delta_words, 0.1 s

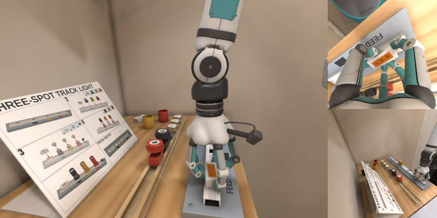R 92 266 385, 0 100 0, -98 0 20, 26, tips 0 -23 146, 40 -14 145, 8 18 144, -6 19 144, -40 -11 145. Base. Camera 318, -2 25 97, 100 8 0

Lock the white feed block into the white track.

R right 1 down 2 away 1 cw 13 close 2t500538469i449518463m497460472r504458470l552512463 B500500500
